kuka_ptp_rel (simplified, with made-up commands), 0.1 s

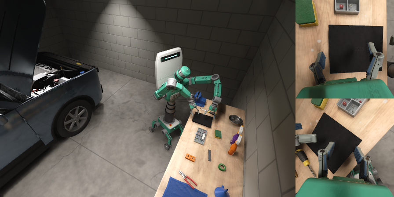R joints 148 4 48 122 -91 -45 150, 468 -63 976, 60 -1 -80, -52 -76 -38, 56. L joints 119 22 60 87 -48 -45 -4, 585 41 970, 16 -50 -85, -79 -58 20, 105. Torso joints 224. Base. Camera 1111 -1211 2211, -63 44 -64, 57 82 0

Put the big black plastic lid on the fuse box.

R: PTP_REL {A1 0.81, A2 -3.42, A3 0.82, A4 -1.23, A5 2.44, A6 -2.83, A7 3.39}
L: PTP_REL {A1 -1.88, A2 -0.75, A3 2.09, A4 -2.94, A5 0.97, A6 -2.66, A7 -5.82}
L: GRIP(116.0)
